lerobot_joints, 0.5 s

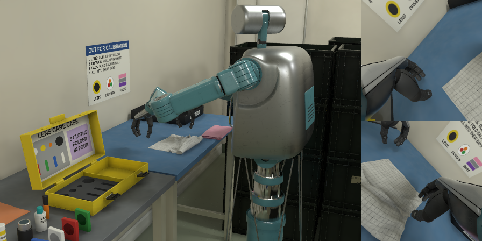R joints 43 34 -55 119 21 -85 53, 469 -128 892, 0 0 -100, 99 13 0, 40, tips 15 20 124, 21 74 125, 4 74 125. L joints 69 28 -77 91 34 -71 62, 573 103 892, 0 0 -100, -100 8 0, 40, tips 14 -20 124, 21 -74 125, 4 -75 125. Torso joints 325. Base. Camera -439 1684 1462, 44 -86 -26, -89 -46 1
{"right_j1.pos": 42.8, "right_j2.pos": 34.4, "right_j3.pos": -54.8, "right_j4.pos": 118.5, "right_j5.pos": 20.9, "right_j6.pos": -85.2, "right_j7.pos": 53.3, "right_grip.pos": 42, "right_thumb_x.pos": 14.6, "right_thumb_y.pos": 19.5, "right_thumb_z.pos": 124.2, "right_index_x.pos": 21.3, "right_index_y.pos": 74.4, "right_index_z.pos": 125.2, "right_middle_x.pos": 3.8, "right_middle_y.pos": 74.4, "right_middle_z.pos": 125.5, "left_j1.pos": 69.1, "left_j2.pos": 27.6, "left_j3.pos": -77.4, "left_j4.pos": 91.0, "left_j5.pos": 33.8, "left_j6.pos": -70.5, "left_j7.pos": 62.2, "left_grip.pos": 41, "left_thumb_x.pos": 14.5, "left_thumb_y.pos": -19.8, "left_thumb_z.pos": 123.9, "left_index_x.pos": 21.2, "left_index_y.pos": -74.3, "left_index_z.pos": 125.0, "left_middle_x.pos": 4.3, "left_middle_y.pos": -74.6, "left_middle_z.pos": 125.1, "t1.pos": 325.2, "forward.pos": 0.0, "left.pos": 0.0, "turn_left.pos": 0.0}

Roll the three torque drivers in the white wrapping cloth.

{"right_j1.pos": 40.4, "right_j2.pos": 32.7, "right_j3.pos": -57.1, "right_j4.pos": 123.6, "right_j5.pos": 13.8, "right_j6.pos": -88.1, "right_j7.pos": 57.3, "right_grip.pos": 48, "right_thumb_x.pos": 15.5, "right_thumb_y.pos": 15.9, "right_thumb_z.pos": 124.2, "right_index_x.pos": 21.3, "right_index_y.pos": 76.4, "right_index_z.pos": 125.2, "right_middle_x.pos": 3.8, "right_middle_y.pos": 76.4, "right_middle_z.pos": 125.5, "left_j1.pos": 67.3, "left_j2.pos": 35.7, "left_j3.pos": -77.3, "left_j4.pos": 97.8, "left_j5.pos": 34.1, "left_j6.pos": -63.5, "left_j7.pos": 56.7, "left_grip.pos": 42, "left_thumb_x.pos": 14.6, "left_thumb_y.pos": -19.5, "left_thumb_z.pos": 124.0, "left_index_x.pos": 21.2, "left_index_y.pos": -74.4, "left_index_z.pos": 125.0, "left_middle_x.pos": 4.4, "left_middle_y.pos": -74.6, "left_middle_z.pos": 125.0, "t1.pos": 325.2, "forward.pos": 0.0, "left.pos": 0.0, "turn_left.pos": 0.0}
